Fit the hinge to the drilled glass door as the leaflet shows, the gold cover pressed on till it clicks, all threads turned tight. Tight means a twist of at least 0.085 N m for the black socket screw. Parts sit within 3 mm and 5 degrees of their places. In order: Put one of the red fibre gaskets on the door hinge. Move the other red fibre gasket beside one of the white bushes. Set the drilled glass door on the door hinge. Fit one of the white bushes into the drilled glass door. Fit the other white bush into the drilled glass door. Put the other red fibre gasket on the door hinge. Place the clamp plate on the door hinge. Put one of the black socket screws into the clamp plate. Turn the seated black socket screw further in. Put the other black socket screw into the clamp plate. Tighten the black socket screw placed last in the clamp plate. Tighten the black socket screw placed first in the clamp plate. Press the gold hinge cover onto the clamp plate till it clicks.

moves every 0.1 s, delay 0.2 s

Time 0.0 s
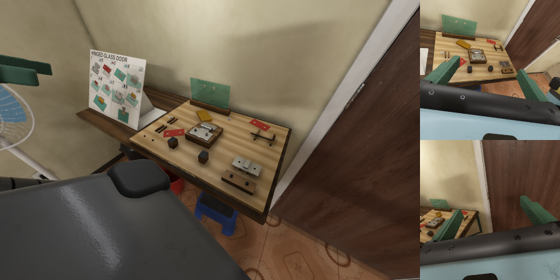C543 R600496228527507596596488474110e603550128 L434517313577536552560487421110e367569273 E544543

hold
R500497500 L500497500e498496492
R499490499e499490498 L499491499e497488483
R498482498e498482498 L499483499e496479478
R499476499501500499500e497476497 L499477499501500499500e495473479
R499472500e494468491 L499473499e494468482
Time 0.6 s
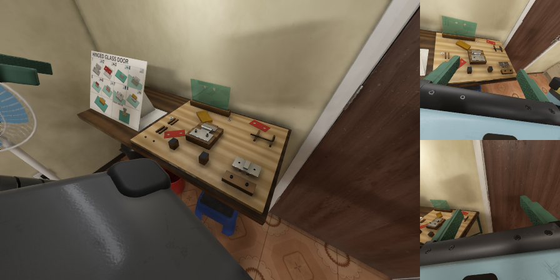C543 R600495229527507596596488474110e604551128 L434517313577536552560487421110e367569270 E544543

R499474499e494470492 L499475499e495471487
R499478498e497477497 L499479500e496475489
R500480500e498480499 L500481500e496477489
R501479501e497477497 L501479500e495473488
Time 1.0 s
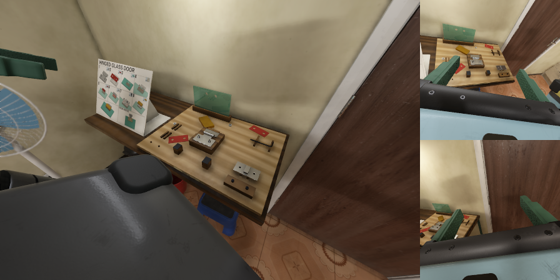C543 R602494231527506596596487474110e604548128 L436516315578535552559487421110e367566266 E544543

R501483501e497480498 L501482501e495473486
R502490501499500501500e499488501 L501488502e495477485
R502499502e501498505 L501496502499500501500e496484487
R502502502e500501502
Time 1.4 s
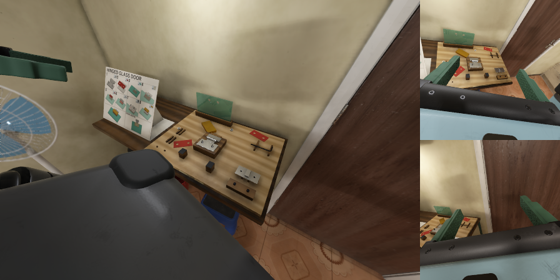C543 R606496234527506596596488474110e606549130 L440518319578535552559487421110e368565264 E544543

L501501500
hold
hold
hold
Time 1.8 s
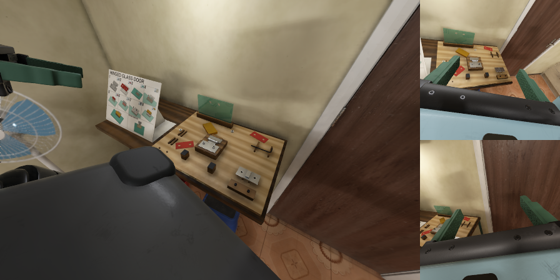C543 R608499236527507596596488474110e607552132 L441520320577537552560487421110e368564261 E544543

B501503504
B503507511
B504512518
L499501502 B506517524
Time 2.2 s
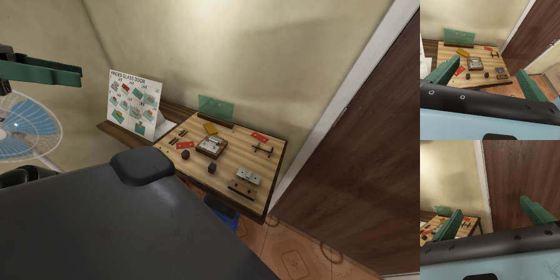C542 R607499236527507596596488474110e607552132 L441520320577537552560487421110e369564262 E544543

B507521531
B508524537
B509528542
B510531546
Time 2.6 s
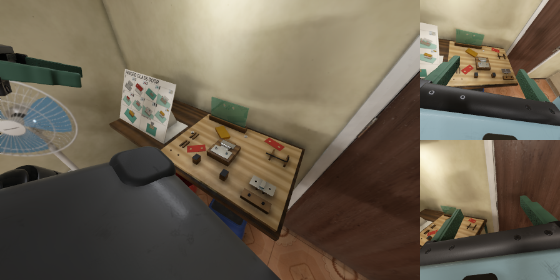C543 R607499236527507596596488474110e606551129 L441520320577537552560487421110e370564262 E544543

B511534550
B511536553
B512537555
B512537555
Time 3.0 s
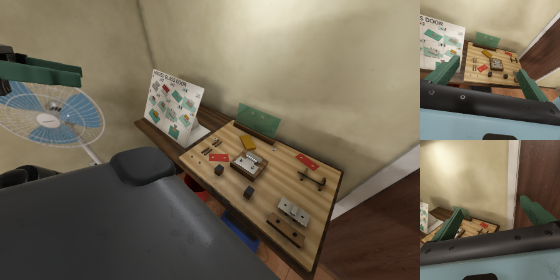C543 R607499236527507596596488474110e606551128 L441520320577537552560487421110e370564262 E544543

B512538556
B511538555
B511536554
B511534552
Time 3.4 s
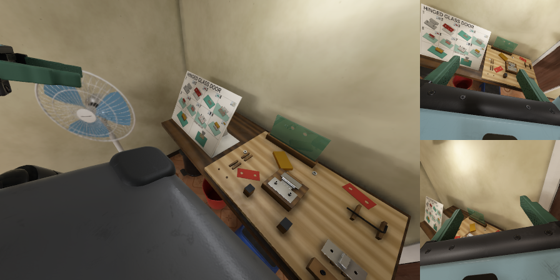C543 R607499236527507596596488474110e606551127 L441520320577537552560487421110e370564262 E544543

R500500499 B510532548
B509530543
B509526538
B508522533
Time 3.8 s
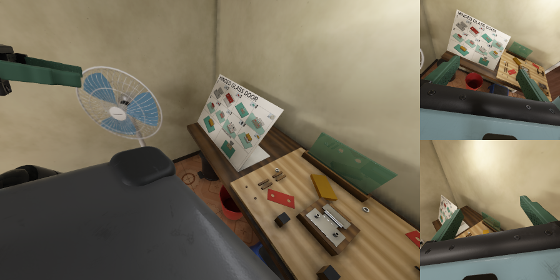C543 R607499236527507596596488474110e606551128 L441520320577537552560487421110e370564262 E544543

B506518527
B504513521
B503508514
B502504507
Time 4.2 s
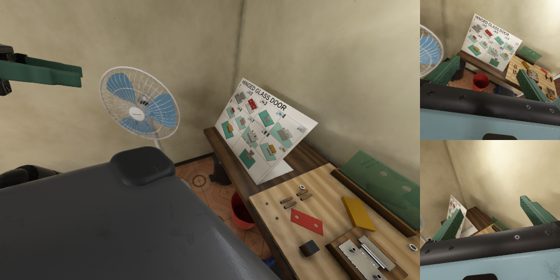C543 R607499236527507596596488474110e607551130 L441520320577537552560487421110e369564261 E544543

hold
hold
hold
hold
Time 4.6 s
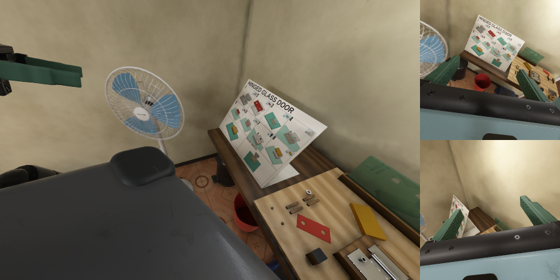C543 R607499236527507596596488474110e607551132 L441520320577537552560487421110e368564261 E544543

hold
hold
hold
hold
E490501
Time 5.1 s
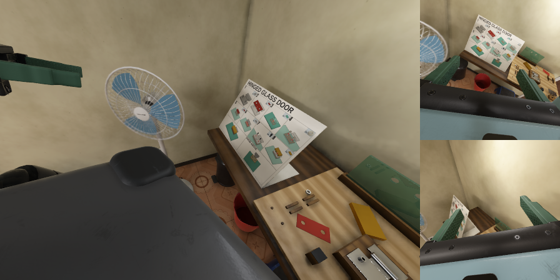C543 R607499236527507596596488474110e607551132 L441520320577537552560487421110e368564261 E544543

E468502
E436505
E404507
E377510
E359511
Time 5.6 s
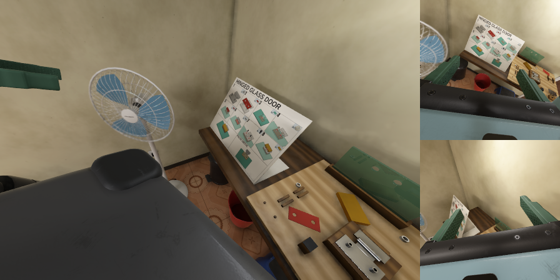C543 R606499248516507599598488485110e618551145 L432520313571537560568487428110e366564246 E538543

E351511
E354511
E369510
E394508
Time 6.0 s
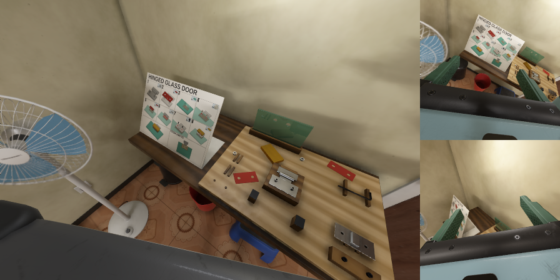C546 R580498303460507591591488540110e646550222 L398519264527537589596487476110e379563172 E505546

E428505
hold
hold
hold
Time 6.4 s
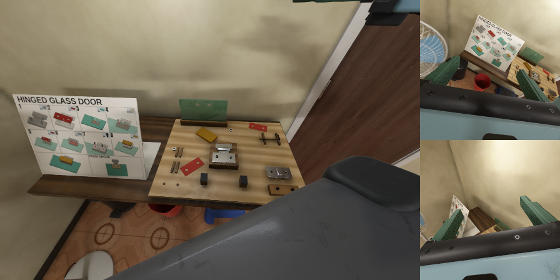C548 R537497333421507561560488579110e633550293 L396519211481537591596487525110e423562121 E476548

hold
hold
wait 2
R496509505497500500487
R491520510492501499500
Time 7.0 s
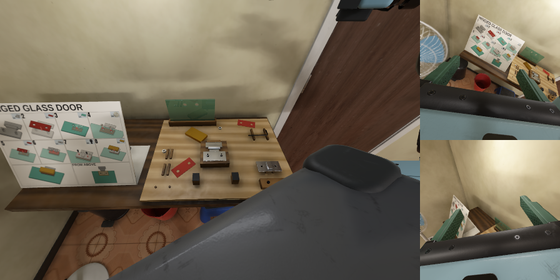C548 R531497335418507557556488582110e629550300 L397518205476537590594487531110e429562117 E473548

R486532515488502498500
R483538517486502498500e506488494
R483539516486502498500e499494502
R484536515487502498500e489508514
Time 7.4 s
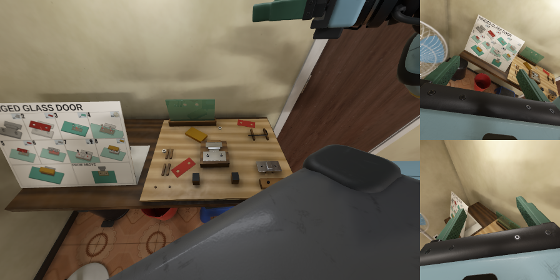C548 R526508340419515557557498582097e630548300 L397518205476537590594487531110e429562117 E473548

R482536513487501497500
R479542513486502496500
R476544510486502495500
R474547506486502494500
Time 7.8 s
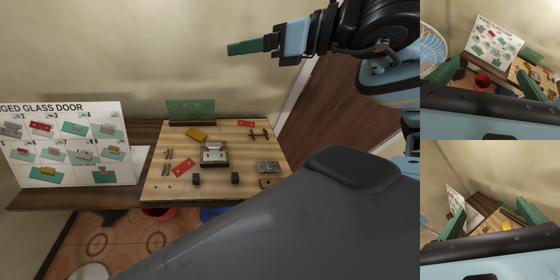C548 R518524346421530554559513580097e626551305 L397519205476537590594487531110e429562117 E473548

R473547502487502494500
R472546499488501493500
R472545495489501492500
R472545492490501491500
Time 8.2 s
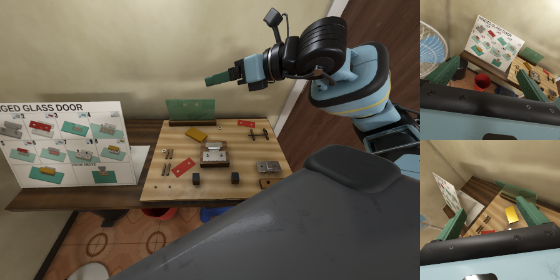C548 R507545348426547548563524574097e613561315 L397519205476537590594487531110e429562117 E473548

R473544489492501490500
R473544486493501490500
R474543483494501489500
R475544480496501488500e465513508
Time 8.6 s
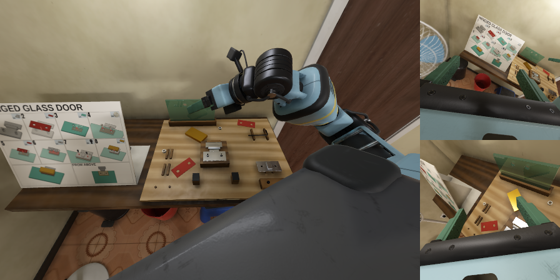C548 R494565345434563541567525570097e598569322 L397519205476537590594487531110e429562117 E473548

R477543479498501488500e467508508
R479543478499501488500e467509505
R481542476501501487500
R484539476502501487500
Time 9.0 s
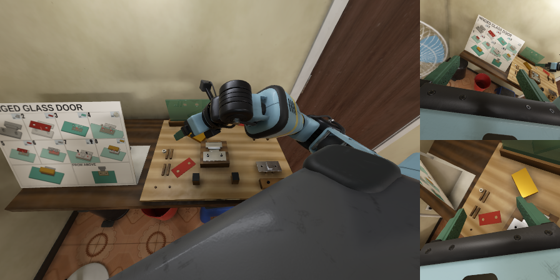C548 R484584336447576538572516568097e584575325 L397518205476537590594487531110e429562117 E473548

R487536480502500489500
R491528487501500493500
R496519494
R499509498500500499500
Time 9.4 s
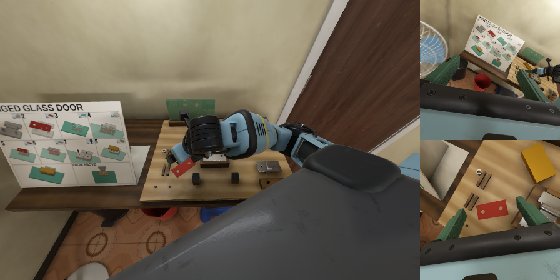C548 R477601327461583540574502567097e569581326 L397519205476537590594487531110e429562117 E473548

hold
hold
R499510500
R499522501500501500500
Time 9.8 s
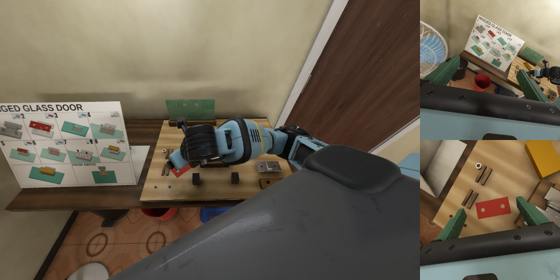C548 R476604326463583541574500567097e567583325 L397519205476537590594487531110e429562117 E473548

R499529501
R500529501
R500524500
R500516500
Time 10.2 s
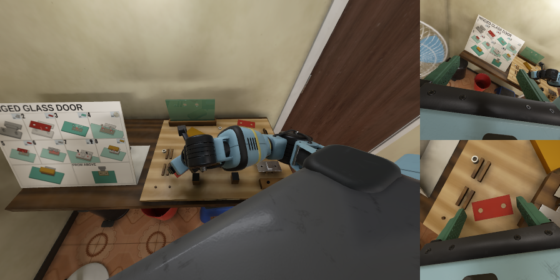C548 R476614326463584541575500567097e568587322 L397519205476537590594487531110e429562117 E473548

R500508499
hold
hold
R501502500500500500489
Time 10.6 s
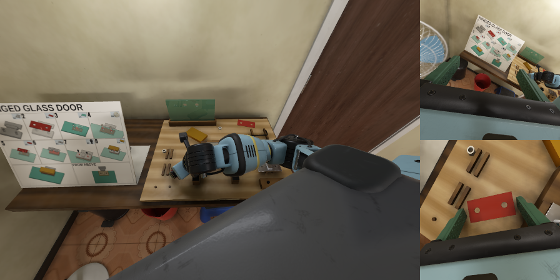C548 R476619326463583541574500567097e570590320 L397519205476537590594487531110e429562117 E473548

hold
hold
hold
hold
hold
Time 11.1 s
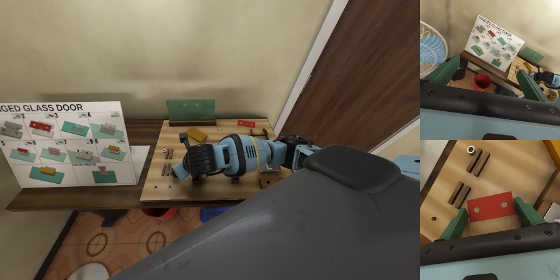C548 R476619326463583542574500567089e570590320 L397519205476537590594487531110e429562117 E473548

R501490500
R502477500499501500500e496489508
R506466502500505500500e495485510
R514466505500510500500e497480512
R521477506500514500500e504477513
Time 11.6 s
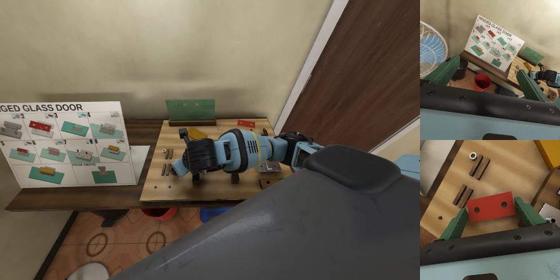C548 R476613326464583542575500566090e569587322 L397518205476537590594487531110e429562117 E473548

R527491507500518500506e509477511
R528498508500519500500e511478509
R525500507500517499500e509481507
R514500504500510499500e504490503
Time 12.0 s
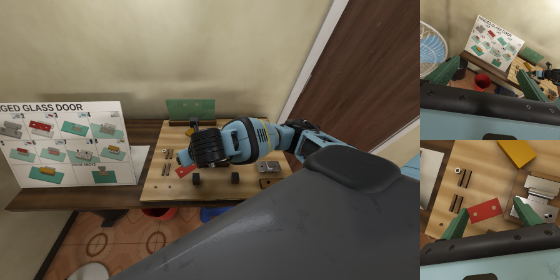C548 R486604329474583549588500547086e571578327 L397518205476537590594487531110e429562117 E473548

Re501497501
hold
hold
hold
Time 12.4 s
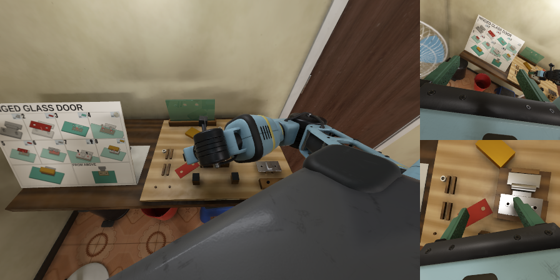C548 R491605330481583552594500535086e573574328 L397519205476537590594487531110e429562117 E473548

R499490500e498489505
R497482499498498499511e495478508
R491486499495494497500e492481507
R484496498491491495500
R480503498489489494500
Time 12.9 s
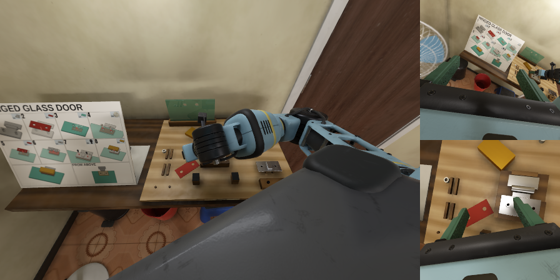C548 R491600330480584551593500536091e572569330 L397519205476537590594487531110e429562117 E473548

R479507498488488494500
R481510497489488494500
R482510497490489494500
R487512498492492496500
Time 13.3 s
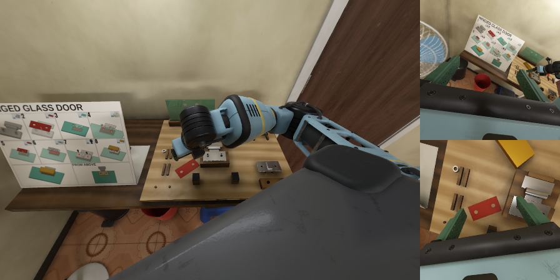C548 R483601329481592535586499550097e566566332 L397519205476537590594487531110e429562117 E473548

R492512499495495498500
R497508500
hold
R500500500500500500500
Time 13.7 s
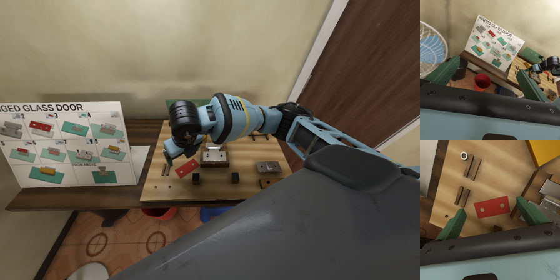C548 R477606329484596521579500561097e561567331 L397519205476537590594487531110e429562117 E473548

hold
R500502500
R500510499
R500519499
R500524500
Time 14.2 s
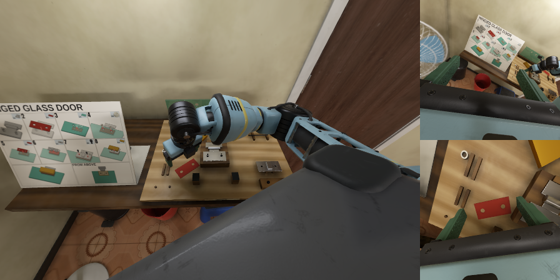C548 R477607329484597520579500562097e561568331 L397519205476537590594487531110e429562117 E473548

R500524500
R501520500
R501515500
R500508500
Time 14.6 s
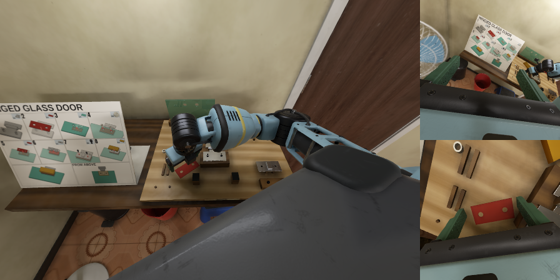C548 R477616328484597520579500561097e561572330 L397519205476537590594487531110e429562117 E473548

hold
hold
R500503500499500501489
hold
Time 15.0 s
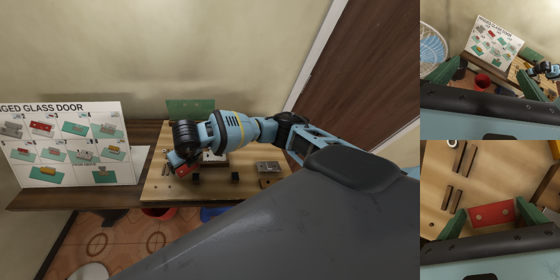C548 R477619329485596521579499561097e561574329 L397519205476537590594487531110e429562117 E473548

hold
hold
hold
hold
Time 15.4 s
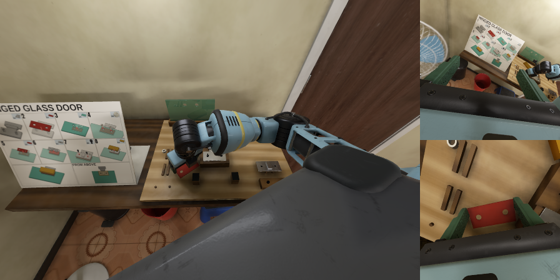C548 R477619329484596521579500561086e562574329 L397519205476537590594487531110e429562117 E473548

R500494500500500500511
R500484500
R500471500
R500468500
R499476500
R499489500
